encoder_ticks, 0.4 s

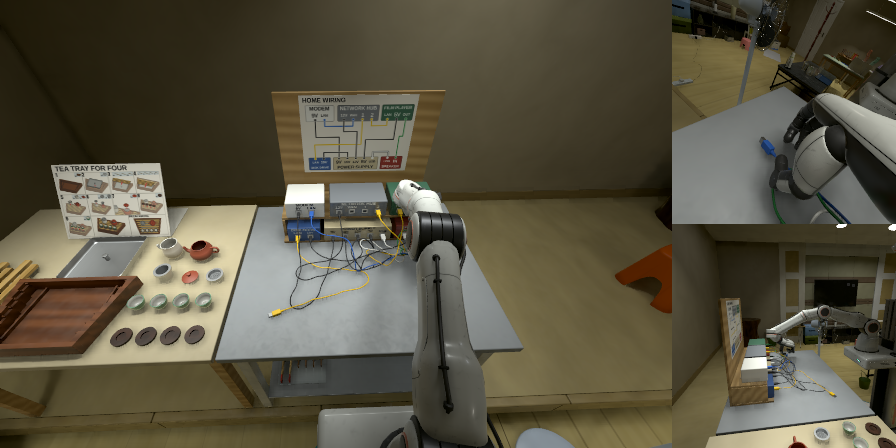R joints 10 65 53 -72 123 118, 631 -245 32, -7 -25 -97, -94 -32 15, 12, tips 24 43 155, 24 91 156, 9 62 104, -14 57 93, -30 55 84. Torso joints 520. Base. Head -2 42. Camera 26 153 794, 74 -3 -67, -3 -100 0
2157,2791,2656,1229,3443,3391,12,24,43,155,24,91,156,9,62,104,-14,57,93,-30,55,84,520,0,0,2048,2026,2525

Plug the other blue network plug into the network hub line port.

2221,2883,2460,1250,3631,3243,11,24,43,154,25,89,156,9,62,105,-15,57,94,-30,55,84,520,0,0,2048,2025,2525
